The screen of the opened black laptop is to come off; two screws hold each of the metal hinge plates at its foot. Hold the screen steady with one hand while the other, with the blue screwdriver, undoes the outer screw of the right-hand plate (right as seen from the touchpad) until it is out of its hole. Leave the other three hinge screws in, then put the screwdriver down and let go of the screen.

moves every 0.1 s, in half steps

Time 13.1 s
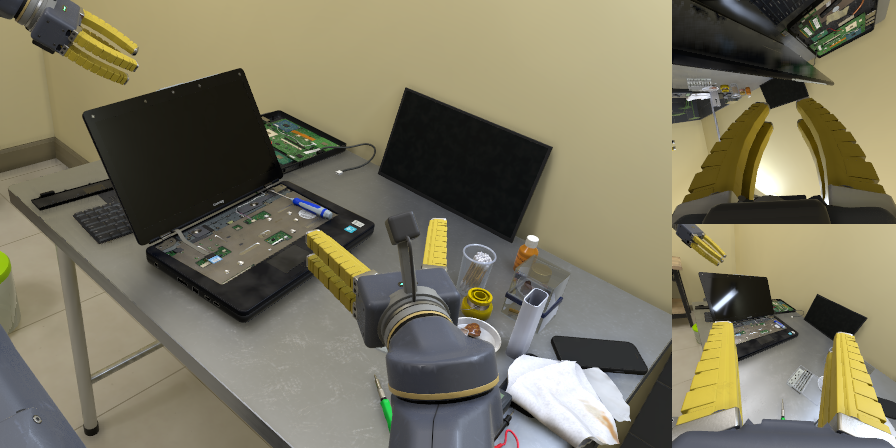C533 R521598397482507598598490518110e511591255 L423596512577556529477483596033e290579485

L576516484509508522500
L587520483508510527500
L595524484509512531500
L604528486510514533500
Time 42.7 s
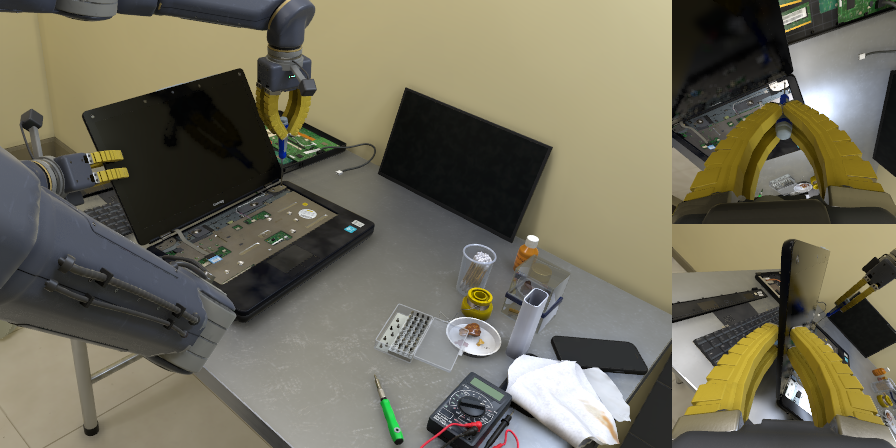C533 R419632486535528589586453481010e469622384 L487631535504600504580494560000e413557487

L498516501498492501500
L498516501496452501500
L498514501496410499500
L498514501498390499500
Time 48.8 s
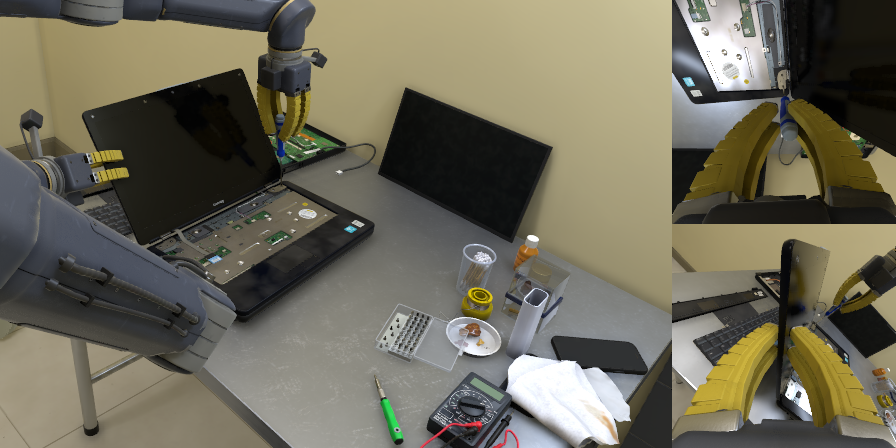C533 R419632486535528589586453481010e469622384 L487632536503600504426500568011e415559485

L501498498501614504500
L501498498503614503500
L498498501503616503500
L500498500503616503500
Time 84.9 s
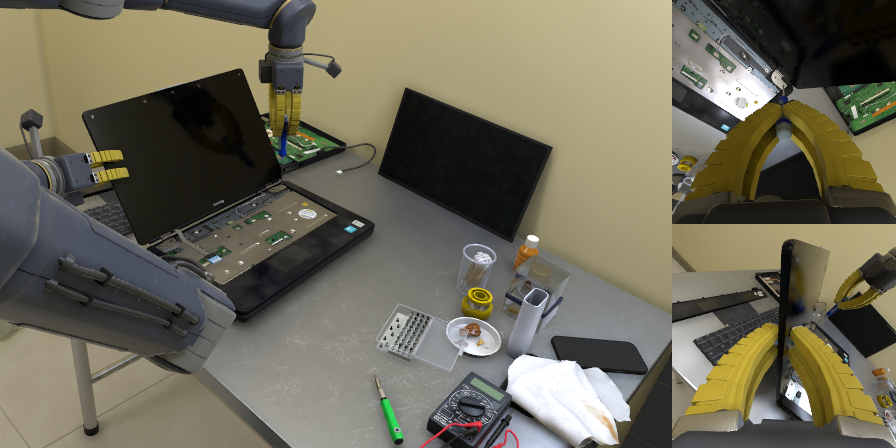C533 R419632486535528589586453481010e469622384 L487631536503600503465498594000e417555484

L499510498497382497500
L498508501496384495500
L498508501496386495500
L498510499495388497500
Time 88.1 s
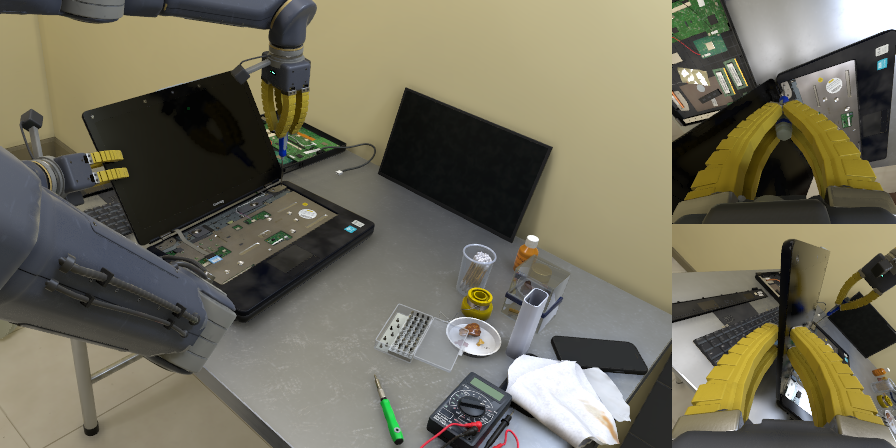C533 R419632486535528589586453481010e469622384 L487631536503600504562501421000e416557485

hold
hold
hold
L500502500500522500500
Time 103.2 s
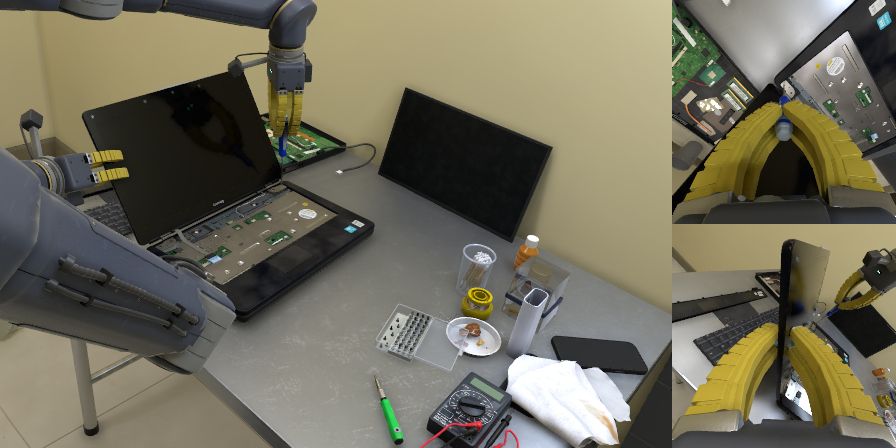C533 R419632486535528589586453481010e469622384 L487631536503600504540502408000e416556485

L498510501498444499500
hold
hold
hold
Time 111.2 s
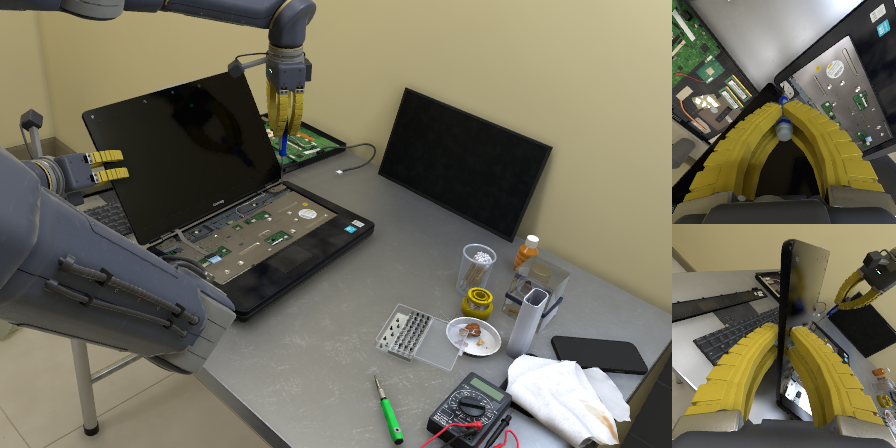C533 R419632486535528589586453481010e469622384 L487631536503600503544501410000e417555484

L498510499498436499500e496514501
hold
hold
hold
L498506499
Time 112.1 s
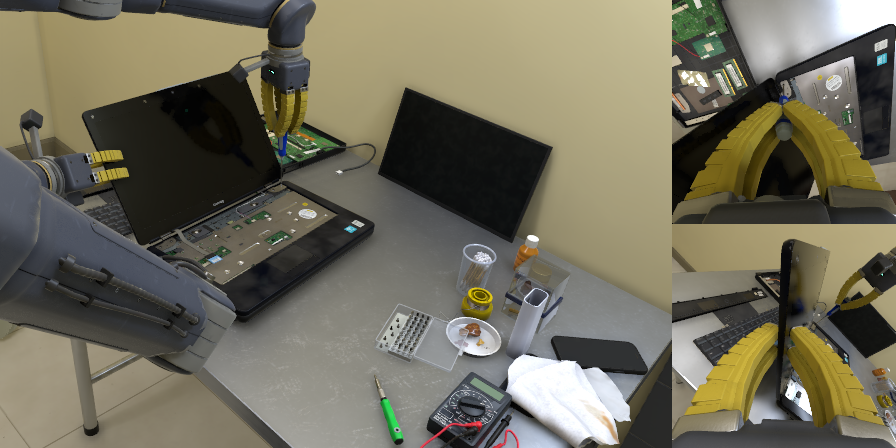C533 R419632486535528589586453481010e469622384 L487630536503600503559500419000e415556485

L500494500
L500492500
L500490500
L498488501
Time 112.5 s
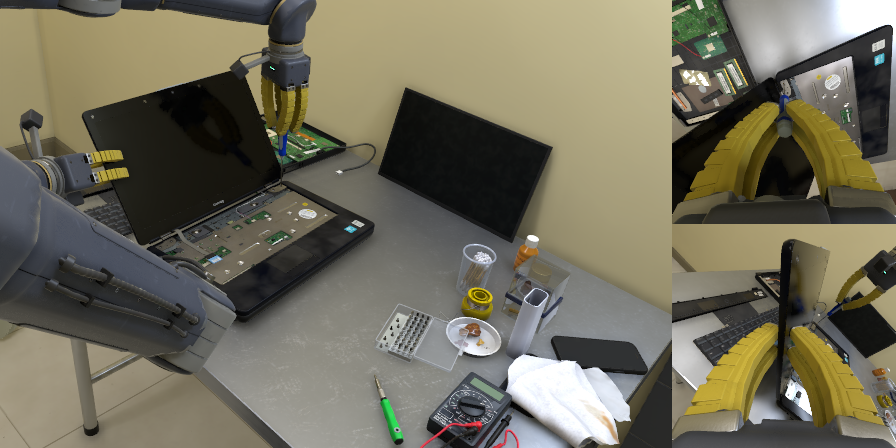C533 R419632486535528589586453481010e469622384 L487629536503600503559500419010e415555486

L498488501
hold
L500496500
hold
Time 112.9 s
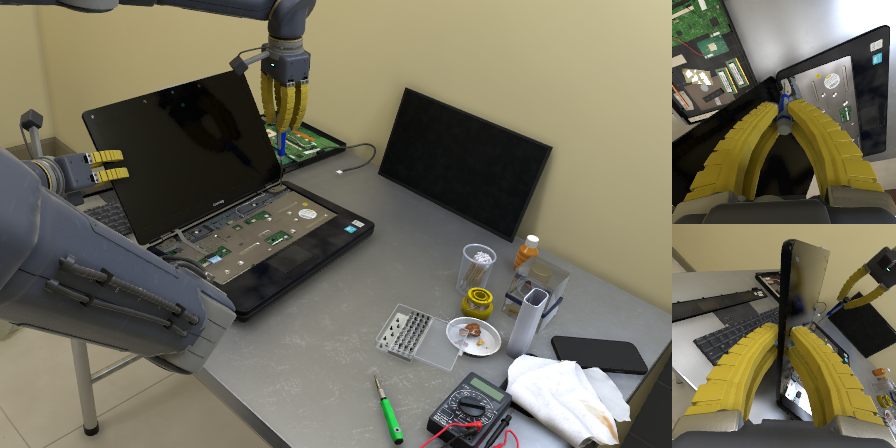C533 R419632486535528589586453481010e469622384 L487627536503600503559500419011e414554487

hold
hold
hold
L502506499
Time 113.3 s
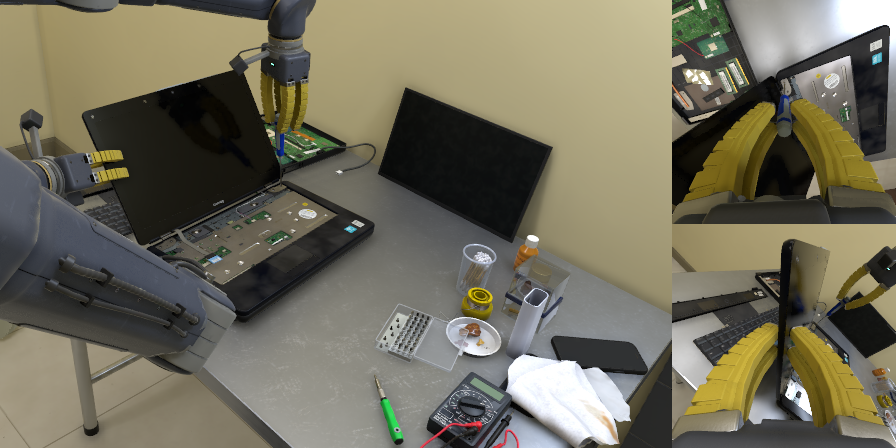C533 R419632486535528589586453481010e469622384 L487627536503600503559500419020e414554487

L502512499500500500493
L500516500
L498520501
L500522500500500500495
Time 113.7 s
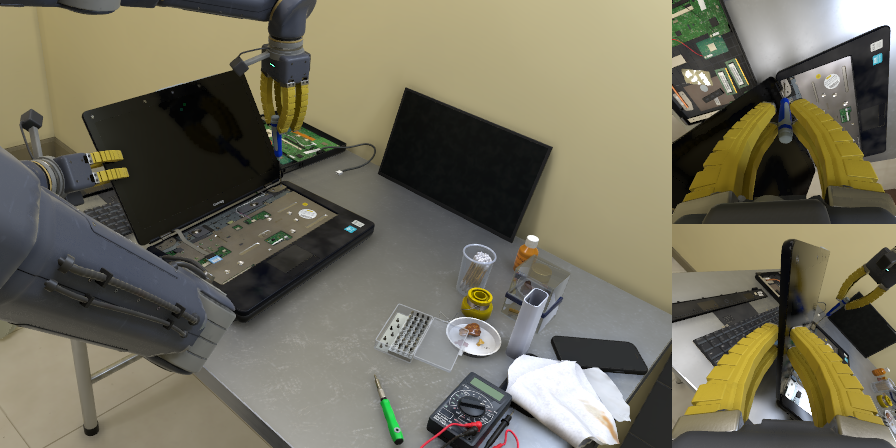C533 R419632486535528589586453481010e469622384 L487628536503600503559500419017e415554486

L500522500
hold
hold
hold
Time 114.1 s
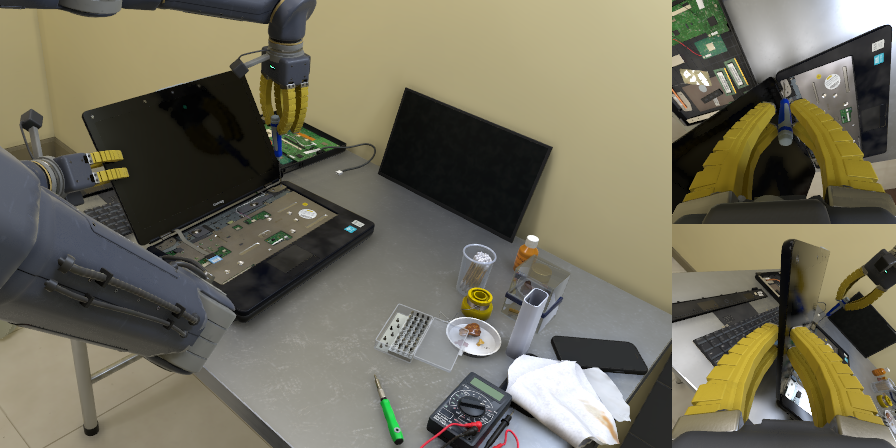C533 R419632486535528589586453481010e469622384 L487629536503600502559500419017e416555485

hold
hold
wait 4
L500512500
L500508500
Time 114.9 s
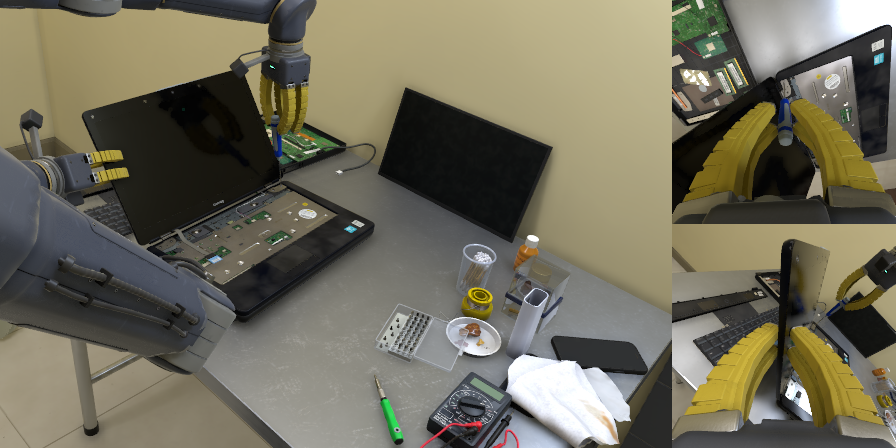C533 R419632486535528589586453481010e469622384 L487628536503600502559500419017e416555486

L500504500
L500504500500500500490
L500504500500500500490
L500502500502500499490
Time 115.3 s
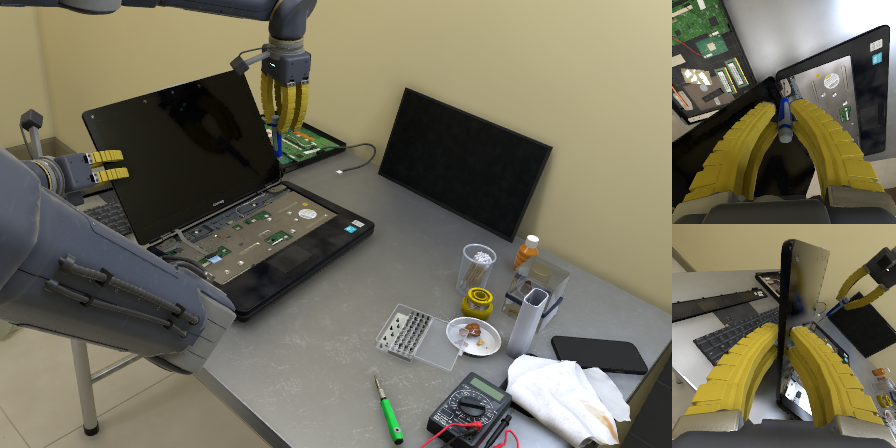C533 R419632486535528589586453481010e469622384 L487627536503600502559500419017e415554486

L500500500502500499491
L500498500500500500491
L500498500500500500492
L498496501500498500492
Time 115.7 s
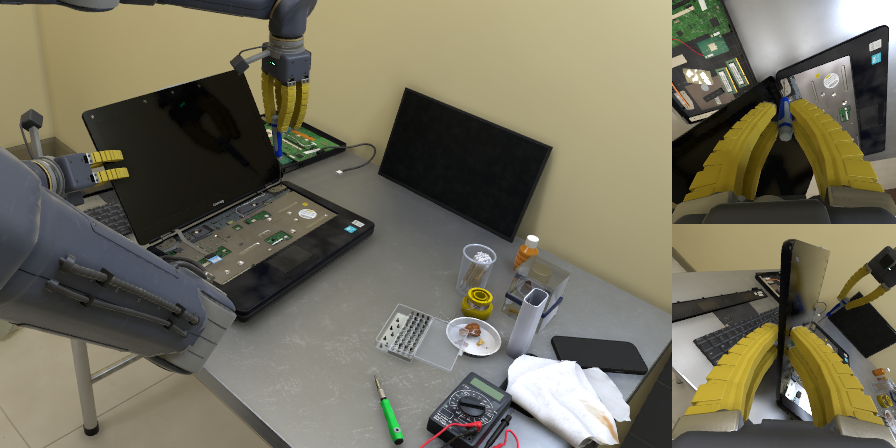C533 R419632486535528589586453481010e469622384 L487627536503600503559501420016e414554487

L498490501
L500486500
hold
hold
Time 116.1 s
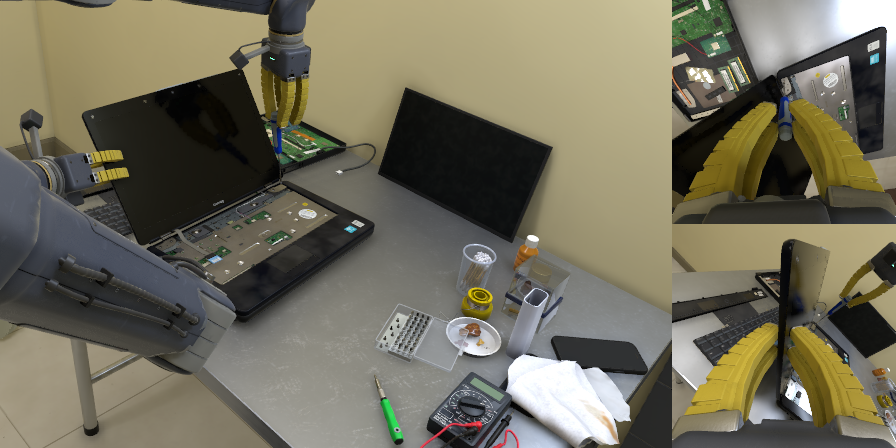C533 R419632486535528589586453481010e469622384 L487625536503600503560501420015e414552488

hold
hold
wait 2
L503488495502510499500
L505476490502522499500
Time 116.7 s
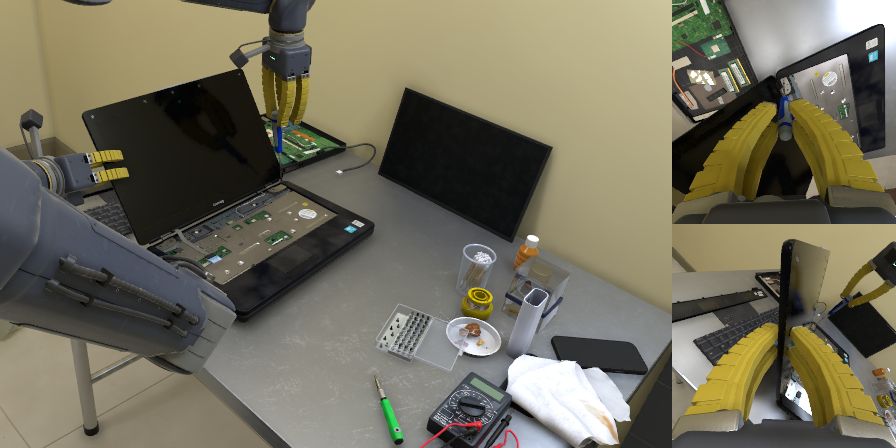C533 R419632486535529589586453481010e469622384 L487623535503600504556501417015e413552488

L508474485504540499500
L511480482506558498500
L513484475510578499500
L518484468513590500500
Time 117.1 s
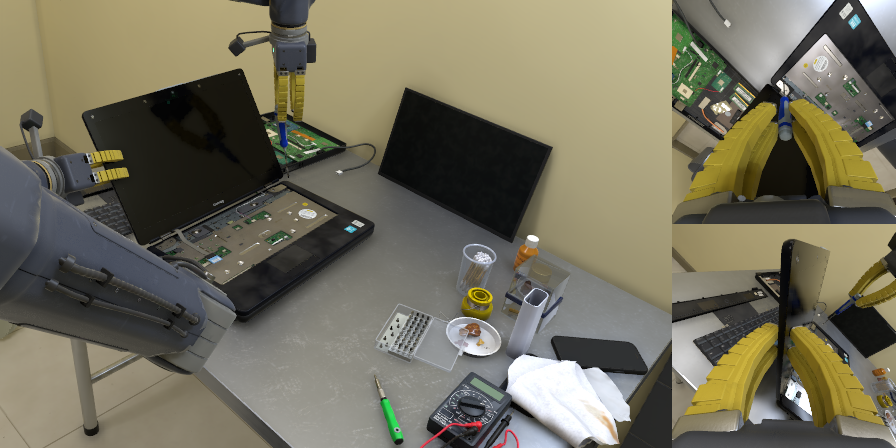C533 R419632486535529589586453481010e469622384 L490619530506599508510507401015e408548492

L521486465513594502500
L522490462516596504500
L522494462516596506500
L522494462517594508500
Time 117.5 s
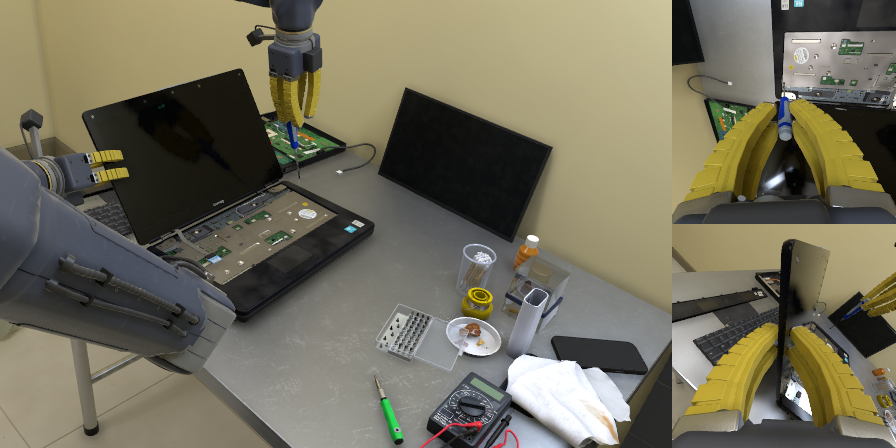C533 R419632486535528589586453481010e469622384 L495617522511598514442517420015e406544494

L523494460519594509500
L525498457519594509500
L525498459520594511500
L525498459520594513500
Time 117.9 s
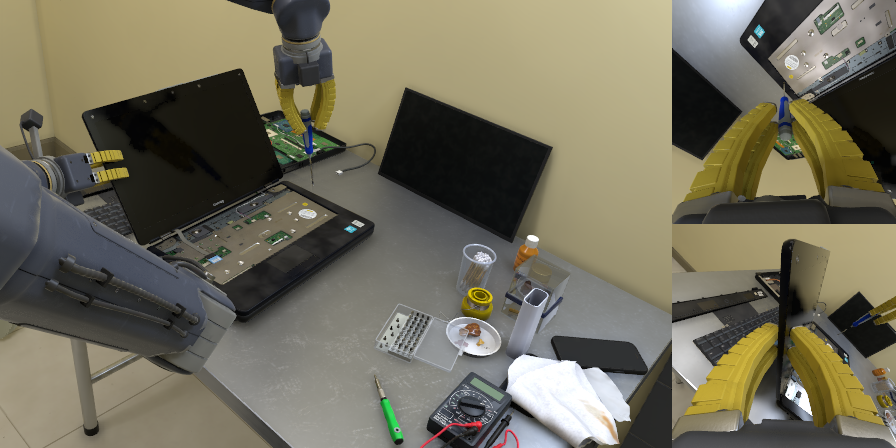C533 R419632486535529589586453481010e469622384 L500616513515597520404519480015e407541493

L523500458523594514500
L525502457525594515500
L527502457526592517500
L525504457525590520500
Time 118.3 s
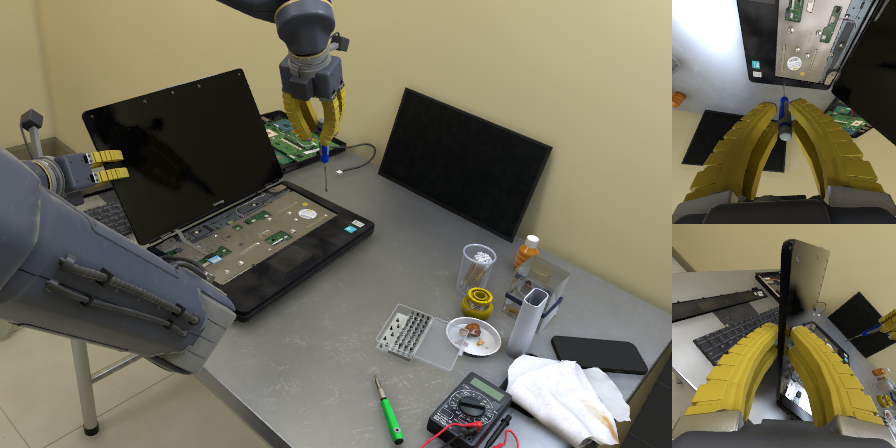C533 R419632486535528589586453481010e469622384 L505617504519595526413504550015e411537491

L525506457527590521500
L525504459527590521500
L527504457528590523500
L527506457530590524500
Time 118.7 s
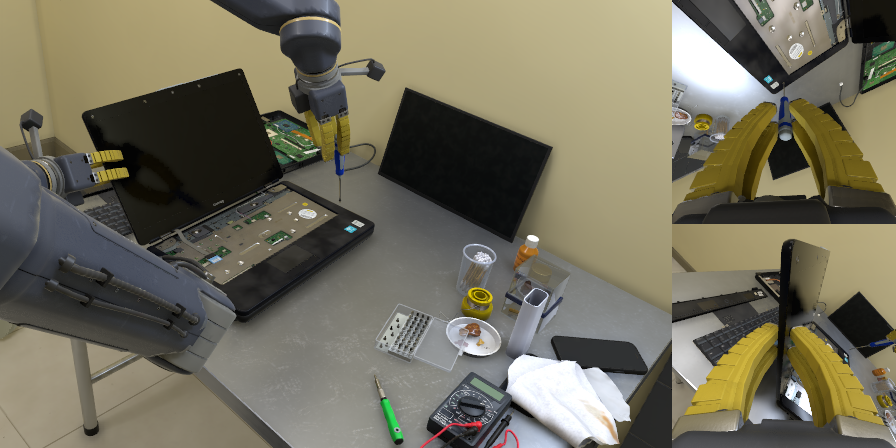C533 R419632486535528589586453481010e469622384 L511618495523592532465477591015e417533486

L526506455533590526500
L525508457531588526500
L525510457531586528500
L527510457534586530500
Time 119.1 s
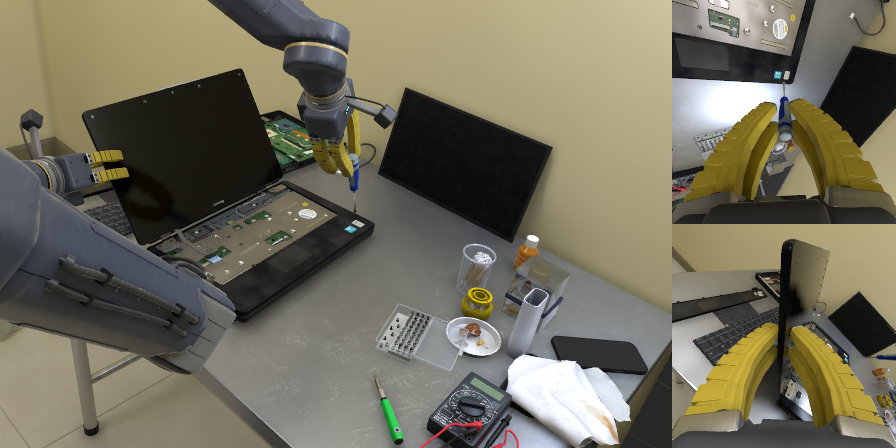C533 R419632486535528589586453481010e469622384 L517620486527589537533455583015e424529479

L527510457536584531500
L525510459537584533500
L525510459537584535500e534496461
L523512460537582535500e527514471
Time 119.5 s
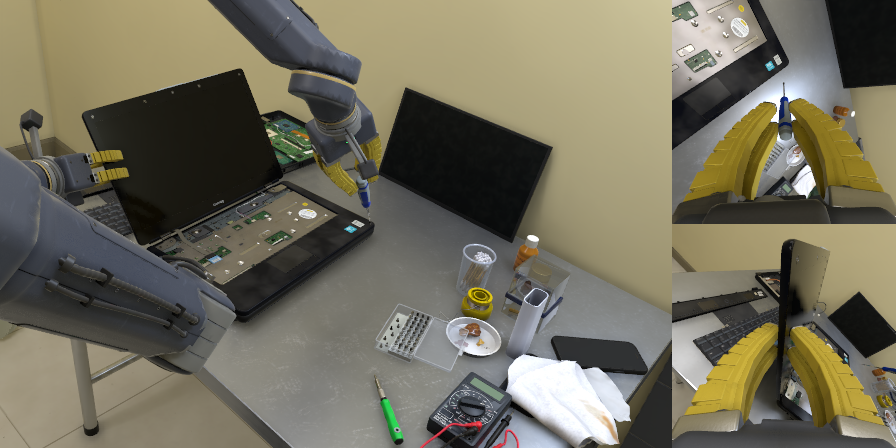C533 R419632486535528589586453481010e468622384 L522622476531585543583454531015e432526470

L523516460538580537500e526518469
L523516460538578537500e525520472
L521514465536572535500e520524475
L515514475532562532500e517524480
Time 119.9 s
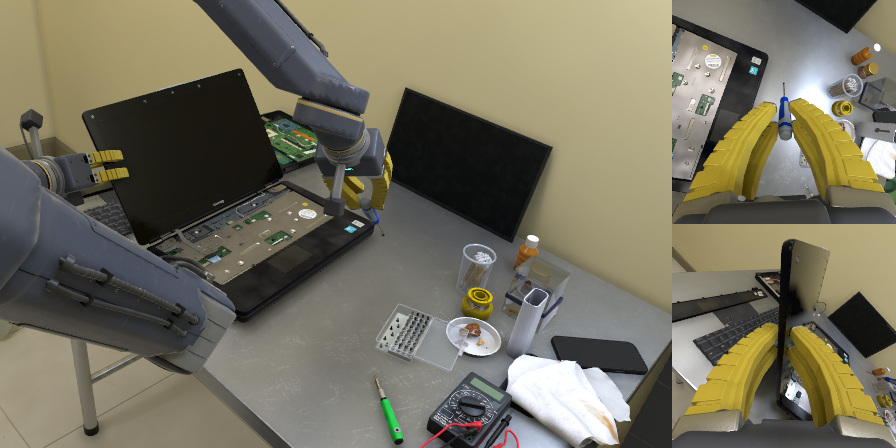C533 R419632486535528589586453481010e469622384 L527626469534581547593479470015e437531464

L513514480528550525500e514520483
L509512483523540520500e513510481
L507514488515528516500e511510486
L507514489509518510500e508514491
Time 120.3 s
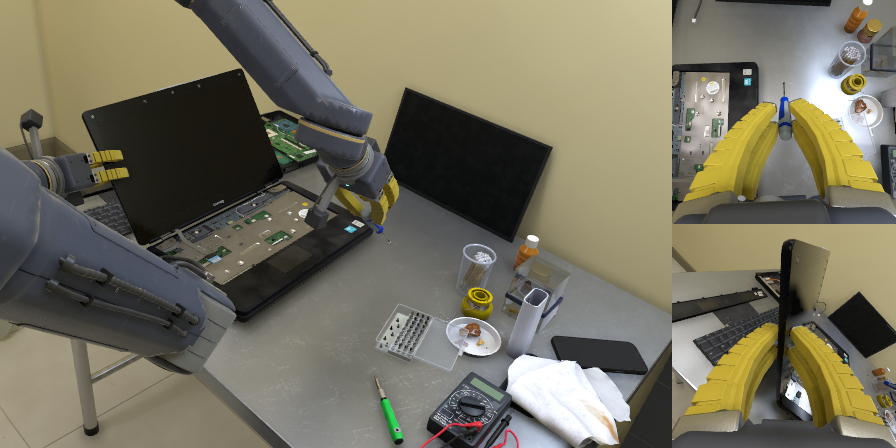C533 R419632486535528589586453481010e469622384 L529629465536579550583498444015e440534461

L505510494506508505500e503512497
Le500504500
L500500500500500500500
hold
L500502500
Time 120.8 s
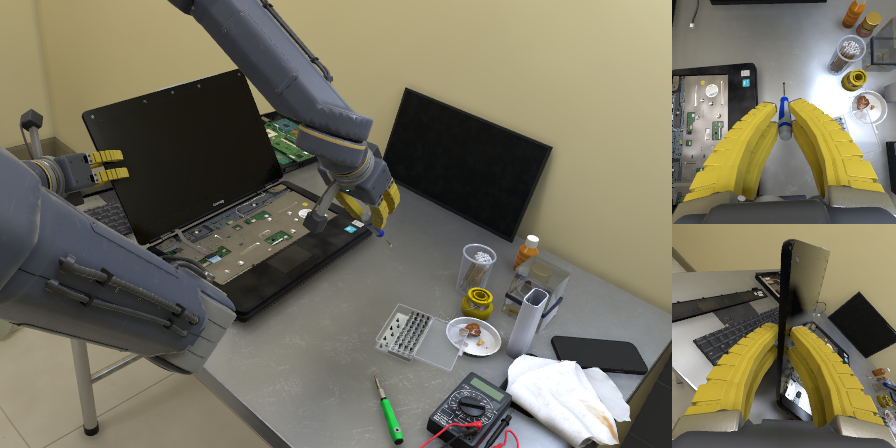C533 R419632486535528589586453481010e469622384 L529630465536578551582500442015e440536460

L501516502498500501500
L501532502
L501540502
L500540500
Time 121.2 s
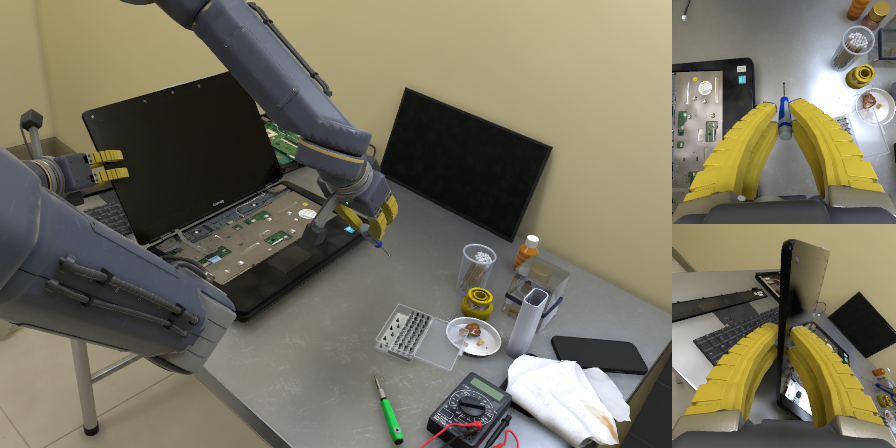C533 R419632486535528589586453481010e469622384 L529636465536579550582500442015e441540460

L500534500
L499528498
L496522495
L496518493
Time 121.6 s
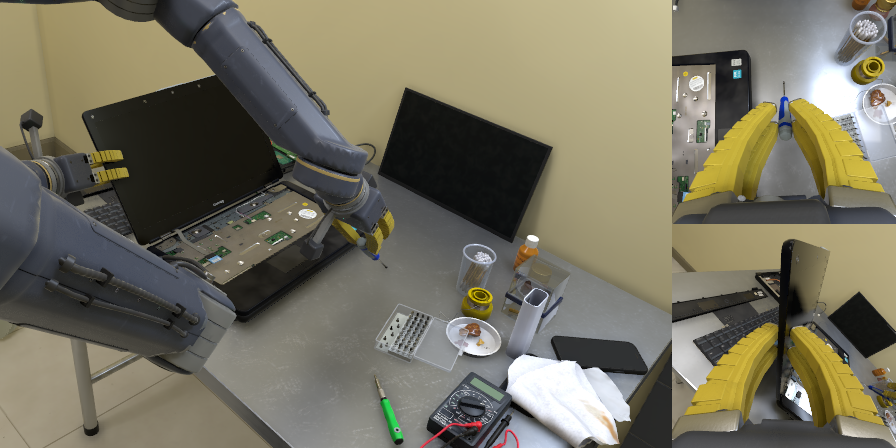C533 R419632486535528589586453481010e469622384 L529642465536579550582500442015e441545459

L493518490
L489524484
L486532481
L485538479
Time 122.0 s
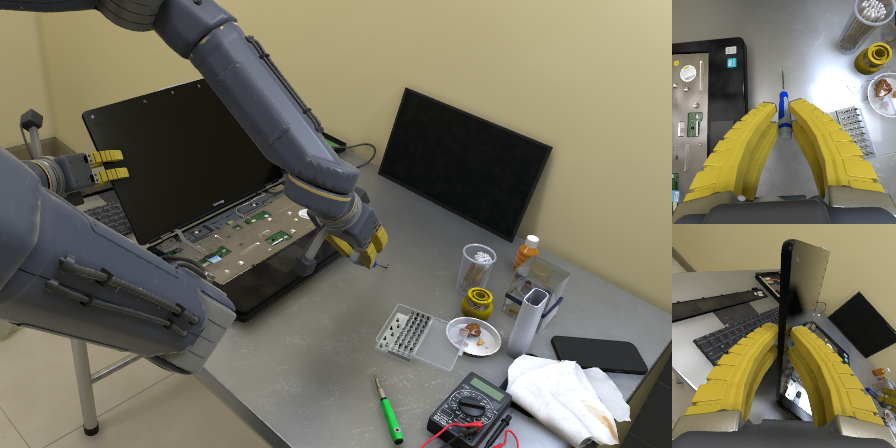C533 R419632486535528589586453481010e469622384 L526648461536579550582499442015e442548458

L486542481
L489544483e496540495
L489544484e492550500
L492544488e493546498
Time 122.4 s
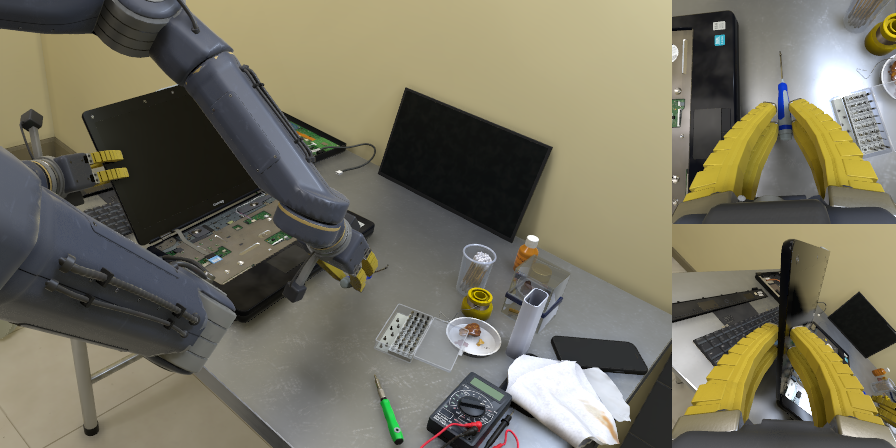C533 R419632486535528589586453481010e469622384 L524657458536579550582500442015e441556457

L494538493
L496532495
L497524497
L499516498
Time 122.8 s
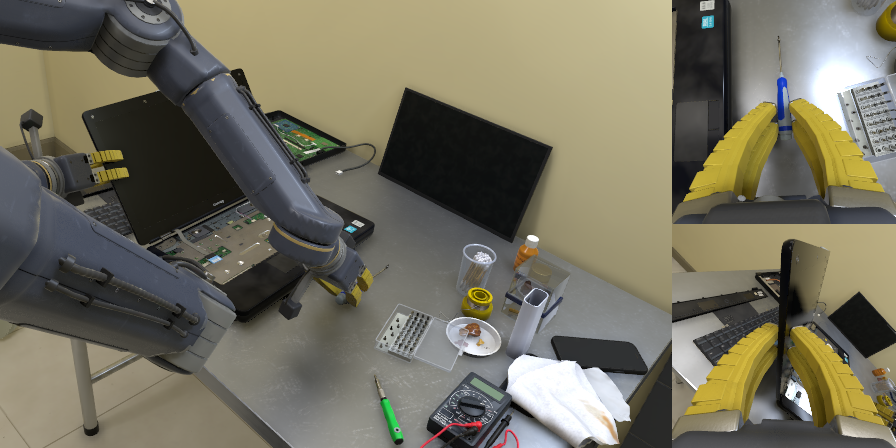C533 R419632486535528589586453481010e469622384 L523664457536579550582500442015e441563455

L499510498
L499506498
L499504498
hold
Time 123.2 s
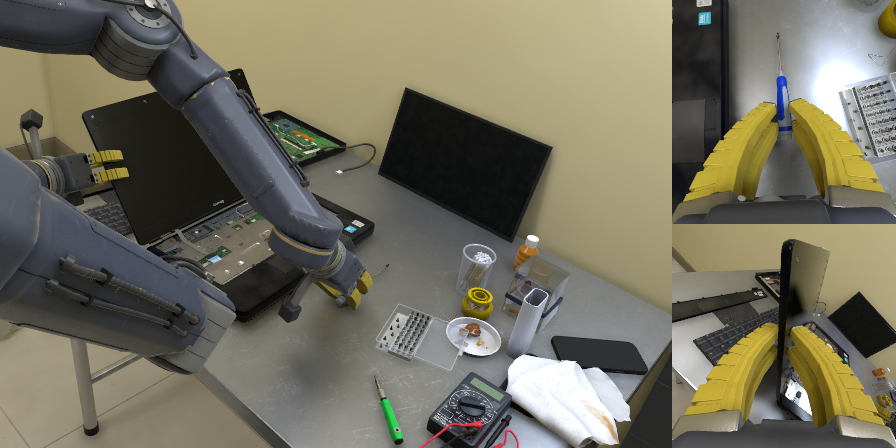C533 R419632486535528589586453481010e469622384 L523665457536579550582500442015e441564455

hold
hold
L500502500500500500513
L500504500
hold
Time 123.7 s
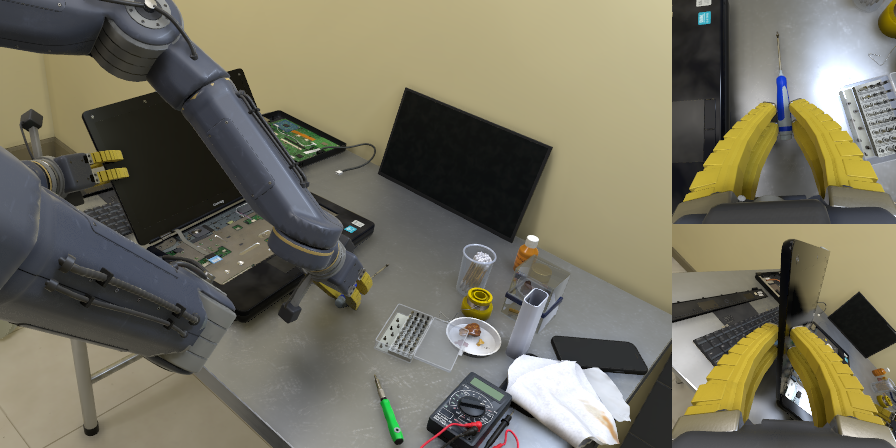C533 R419632486535528589586453481010e469622384 L523665457536579550582500442020e441564454

hold
hold
hold
hold
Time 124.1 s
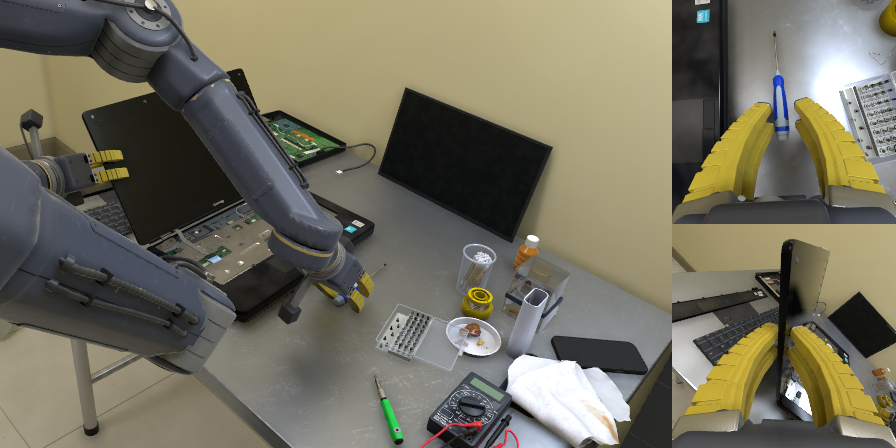C533 R419632486535528589586453481010e469622384 L523665457536579550582500442029e441564454

R500500500501500502537 L499488498
L497474497
L495460497
R499498496 L493450498
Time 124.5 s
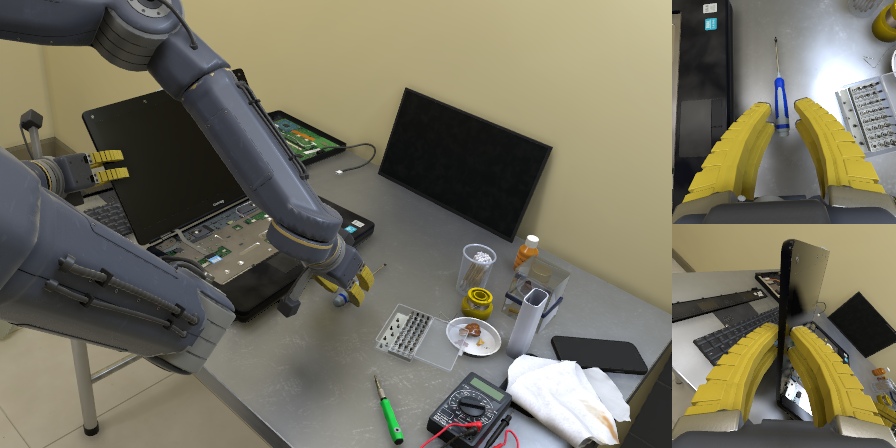C533 R419632486535528589586453481015e468622383 L523660456536579550582499442029e441559456

R494494479 L491434498499500502500
R490488459 L490420501497500503500
R492484444 L487412506493500506500
R498482438500498500500 L484414509490500507500
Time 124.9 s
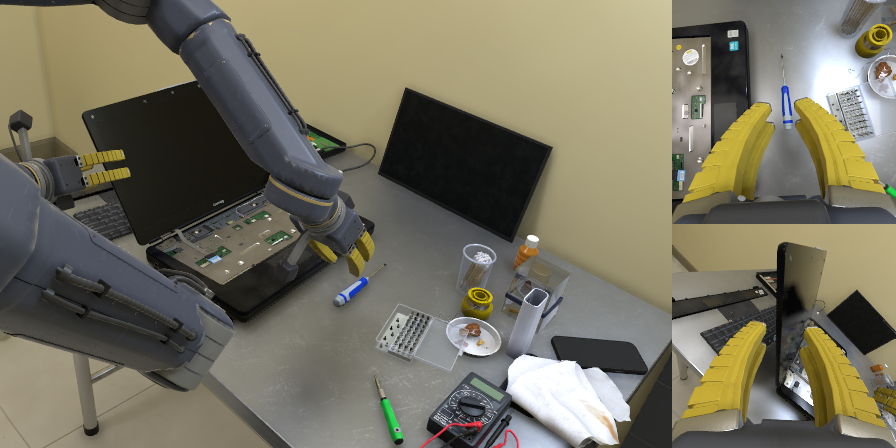C533 R417630478534529589587453482046e469625379 L520644456535581548581500442029e440545462

R513484438500494500500 L485424513488500510500
R525486445501492502500 L489440512488500510500e478456530
R531490455501488504500 L492454509488498510500
R528494469501486504500 L492468509490498507500
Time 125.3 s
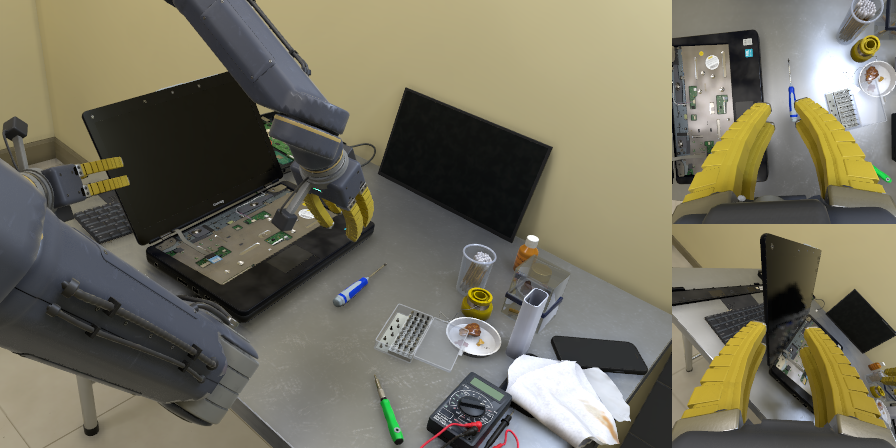C533 R421627466528529591588455487046e479626370 L517630458529586541582500442029e435534468

R525496478501486504500 L497482503493500504500
R521498485501488504500
R512498492501492502500
hold
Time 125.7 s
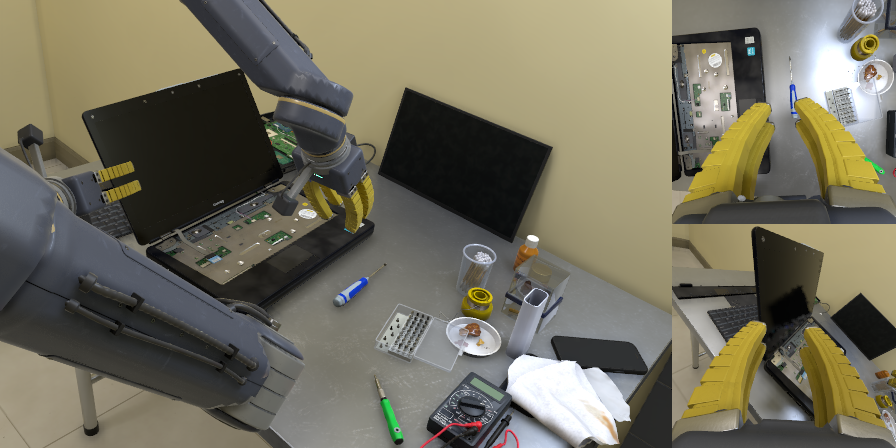C533 R426626462519529594590457495046e489622367 L517628459528588538582500442029e434532469

hold
hold
hold
hold
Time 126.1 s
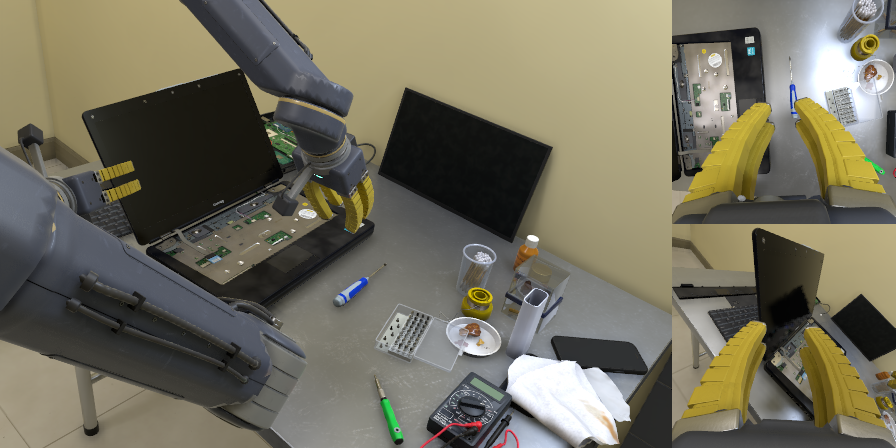C533 R426626462519529594590457495046e490622367 L517628459528588538582500442029e434532469

hold
hold
hold
hold
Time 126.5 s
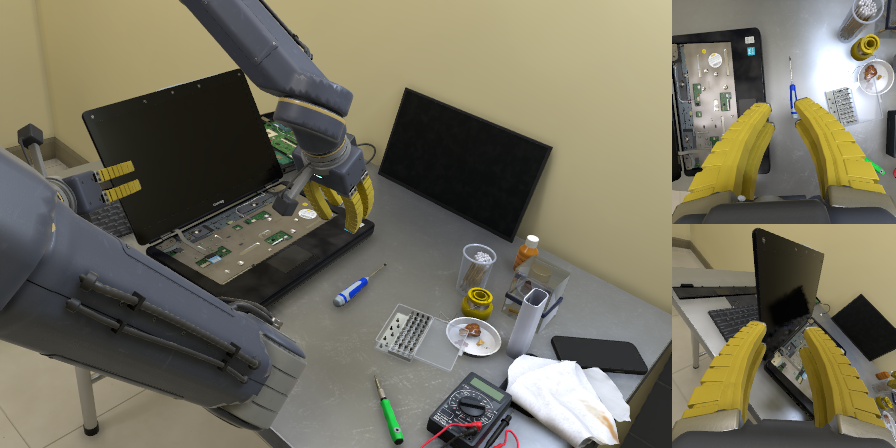C533 R426626462519529594590457495046e489622367 L517628459528588538582500442029e434532469

done
